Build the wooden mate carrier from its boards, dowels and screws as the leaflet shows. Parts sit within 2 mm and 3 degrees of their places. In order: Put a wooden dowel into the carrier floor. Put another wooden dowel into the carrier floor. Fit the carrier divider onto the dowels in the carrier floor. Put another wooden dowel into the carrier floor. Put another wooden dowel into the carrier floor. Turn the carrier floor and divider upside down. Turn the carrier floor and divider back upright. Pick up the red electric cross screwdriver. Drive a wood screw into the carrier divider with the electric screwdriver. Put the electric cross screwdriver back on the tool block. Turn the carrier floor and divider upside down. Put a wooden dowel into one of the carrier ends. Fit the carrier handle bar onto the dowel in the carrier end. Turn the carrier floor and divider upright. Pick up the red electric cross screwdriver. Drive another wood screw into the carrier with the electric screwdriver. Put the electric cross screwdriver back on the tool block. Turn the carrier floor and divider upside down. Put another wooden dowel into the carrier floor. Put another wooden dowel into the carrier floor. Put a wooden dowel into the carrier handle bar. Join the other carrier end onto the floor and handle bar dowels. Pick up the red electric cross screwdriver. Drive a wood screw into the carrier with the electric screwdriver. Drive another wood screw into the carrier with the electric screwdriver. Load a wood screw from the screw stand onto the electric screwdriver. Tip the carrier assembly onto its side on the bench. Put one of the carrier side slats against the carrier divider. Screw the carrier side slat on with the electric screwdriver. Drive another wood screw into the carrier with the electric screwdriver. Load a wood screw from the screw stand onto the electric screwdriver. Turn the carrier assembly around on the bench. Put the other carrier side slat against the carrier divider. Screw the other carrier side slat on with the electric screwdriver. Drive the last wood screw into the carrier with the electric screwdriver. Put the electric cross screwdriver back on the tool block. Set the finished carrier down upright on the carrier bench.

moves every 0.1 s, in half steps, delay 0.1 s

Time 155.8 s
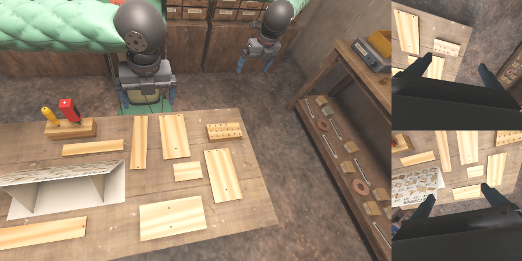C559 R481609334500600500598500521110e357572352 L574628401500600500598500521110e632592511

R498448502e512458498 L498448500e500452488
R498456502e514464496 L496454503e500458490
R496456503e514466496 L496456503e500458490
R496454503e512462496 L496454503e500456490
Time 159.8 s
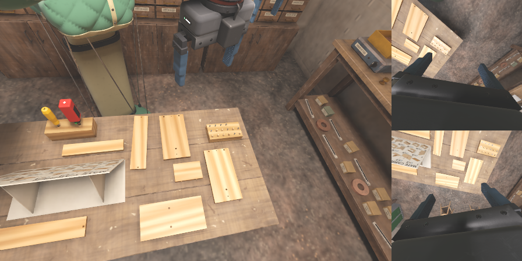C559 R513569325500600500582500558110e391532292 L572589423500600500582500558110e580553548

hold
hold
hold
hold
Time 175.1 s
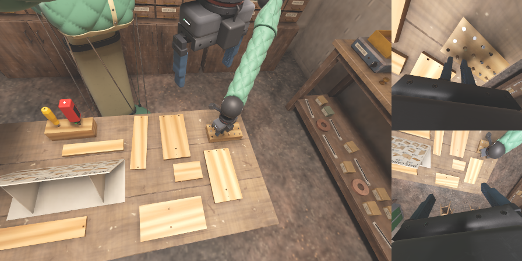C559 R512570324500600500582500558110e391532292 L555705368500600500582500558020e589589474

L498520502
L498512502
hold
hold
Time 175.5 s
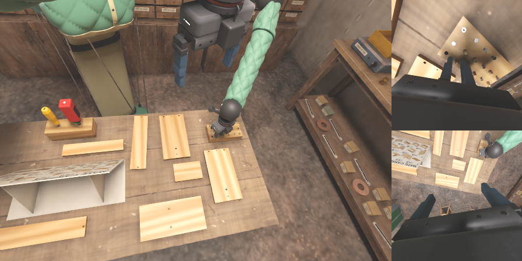C559 R512570324500600500582500558110e391532292 L556709368500600500582500558020e589591473

hold
hold
L496496501500500498480
hold
L498496500500500500500
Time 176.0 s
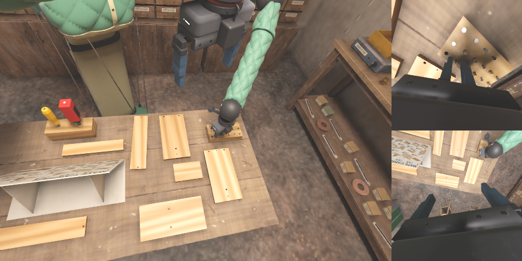C559 R512570324500600500582500558110e391532292 L555709368500600500582500558007e589591473

hold
L498494500
L496482501
L496464501
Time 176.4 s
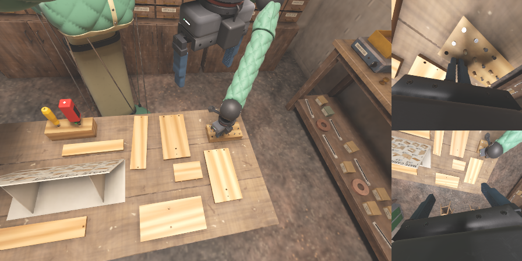C559 R512570324500600500582500558110e391532292 L556708368500600500582500558006e589590474

L495442497e505474491
L490430485
L473432454
L456446424
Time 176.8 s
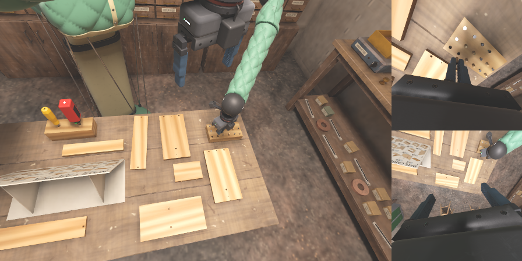C559 R512570324500600500582500558110e391532292 L554696364500600499582500558006e590585472

L442462395e477504386
L435474380
L433482375
L434488381e450522372
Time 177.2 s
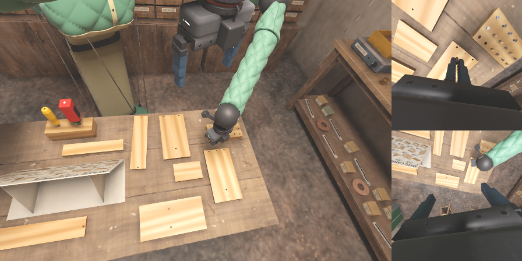C559 R512570323500600500582500558110e391533292 L542690341500600501582500558006e584586450

L434490381e442522369
L434492381e434522370
L431496377e426526372
L431496375e418526373
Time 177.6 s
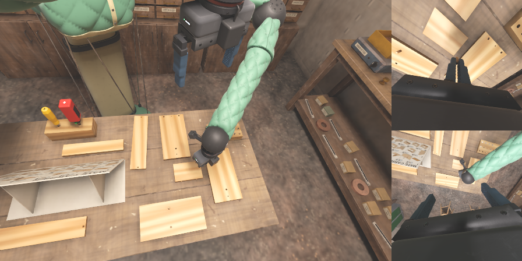C559 R512570324500600500582500558110e391532292 L528690315500600501582500558006e573589425

L433500379e411528378
L433502377e401528381
L433506377e389532381
L435508380e382534388
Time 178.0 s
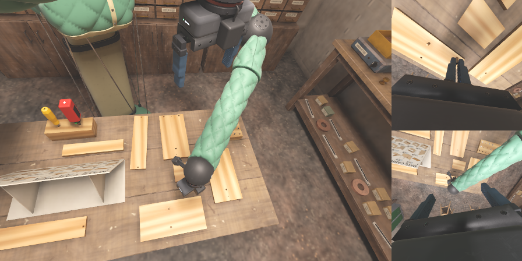C559 R512570323500600500582500558110e391532292 L515691289500600501582500558006e555592402

L436516386e370538390
L444526395e364540401
L456538420
L470546446
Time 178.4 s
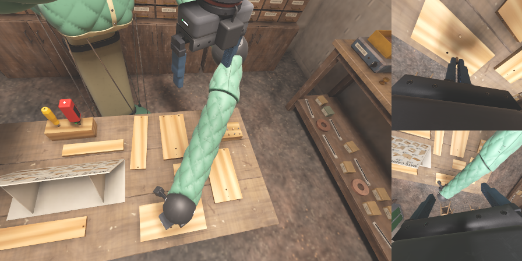C559 R512570323500600500582500558110e391532292 L503696267500600501582500558006e533598384

L489546477
L499534496
L507518505
hold
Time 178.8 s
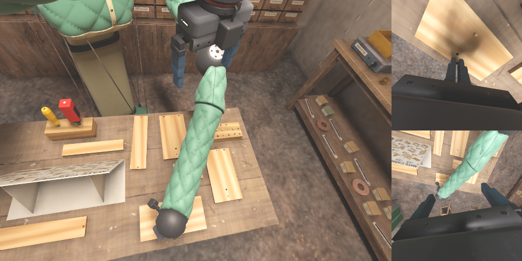C559 R512570324500600500582500558110e392532292 L501704264500600500582500558006e526603382

hold
L498496502
hold
hold
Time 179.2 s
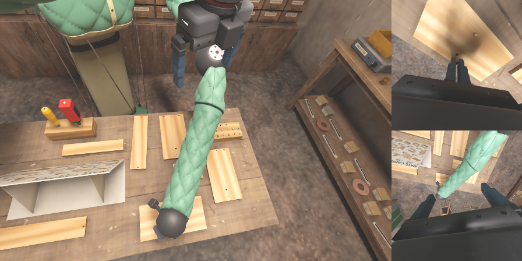C559 R512570323500600500582500558110e391532292 L501704264500600500582500558006e525603381

hold
hold
hold
hold
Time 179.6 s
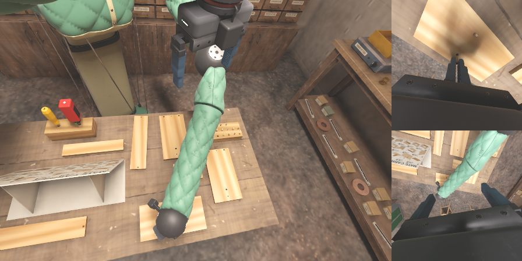C559 R512570323500600500582500558110e391532292 L502704264500600500582500558006e525603381

hold
hold
L503514504
L505528503
L503532504
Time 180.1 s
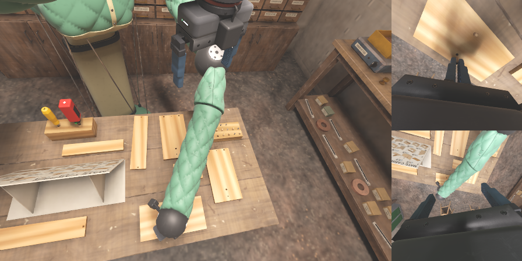C559 R512570323500600500582500558110e391532292 L502707264500600500582500558006e524605381

L501520504
L499516506
L501514504
L501516504
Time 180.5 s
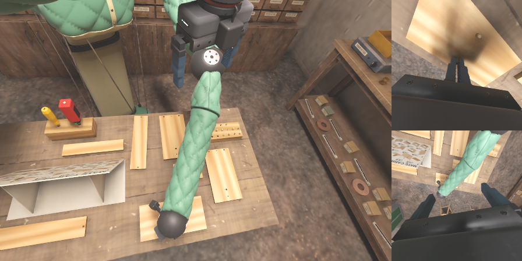C559 R512570323500600500582500558110e391532292 L502711264500600500582500558006e522608381

L501520504
L501518504
L501516504
hold
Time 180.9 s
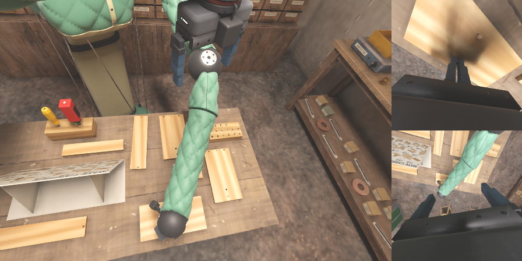C559 R512570324500600500582500558110e391532292 L502713264500600500582500558006e520609381

hold
hold
L501504504
L501498504e474504486
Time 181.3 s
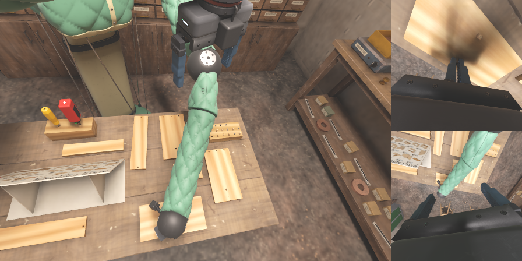C559 R512570324500600500582500558110e392532292 L502713264500600500582500558006e520609381

L501496504
L501496504500500500510
L501496504500500500508
hold
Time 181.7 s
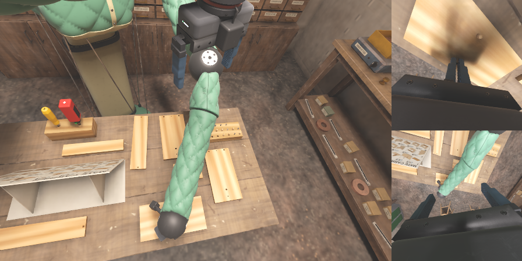C559 R512570323500600500582500558110e391532292 L502713264500600501582500558016e521608381

hold
L499492504
L501478504
L501462506500502498540
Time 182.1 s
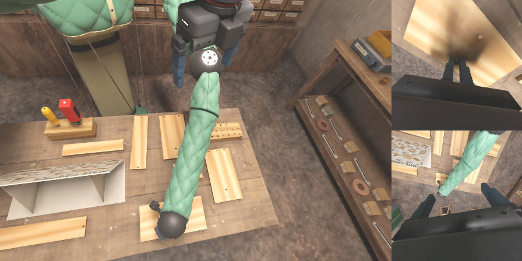C559 R512570323500600500582500558110e391532292 L502712264500600500582500558014e522607381

L506444513500512500540
L512438528500526500540
L524444549500546500540e554474526
L530456568500564500540e566476537
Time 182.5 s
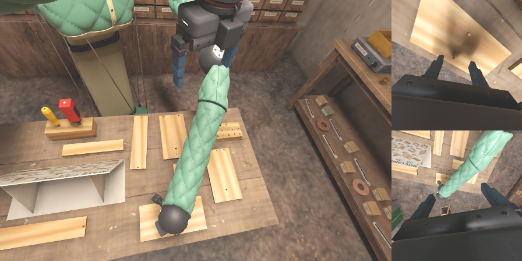C559 R512570323500600500582500558110e391532292 L504701269501600500591499542081e533600386

L536472578500572502500e565486543
L537480581500576502500e561490545
L537488583502576502500e555492546
L537490585502576500500e554492549
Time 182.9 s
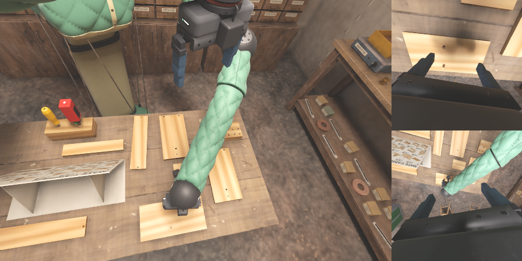C559 R512570324500600500582500558110e391532292 L512697285500600500600500491101e550595397

L537494583500574500500e552494551
L537498583500574500500e548496553
L537500583502574500500e545494554
L537500581502574500500e540496551
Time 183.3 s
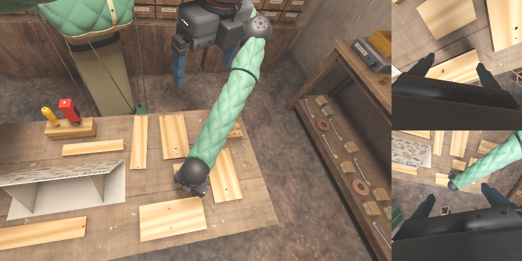C559 R512570324500600500582500558110e391532292 L519696301501600499581499442101e563591410

L537506583502576500500e538498551
L537514581502576502500e534500550
L534522576502572502500e527504544
L528532567500564500500e517514534
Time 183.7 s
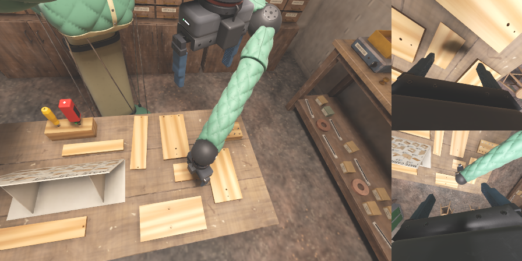C559 R512570324500600500582500558110e391532292 L527699318500600500540500408101e572588423

L519546548500546500500e505524519
L511558531500528500500
L502552512500514500500
L498534502
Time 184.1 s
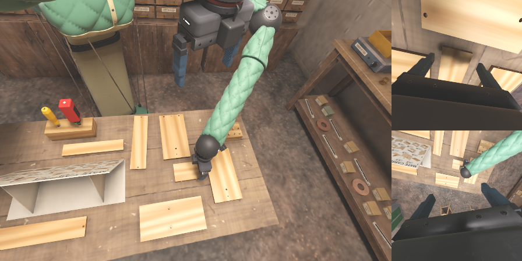C559 R512570324500600500582500558110e391532292 L530710325500600500517500401101e573592427

L498518500
hold
hold
hold
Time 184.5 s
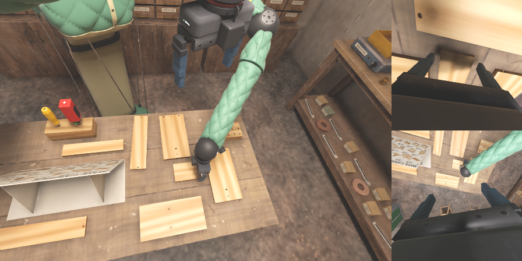C559 R512570324500600500582500558110e391532292 L530713325500600500517500401101e572594427

hold
hold
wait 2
L498508500
L496522501502500500500
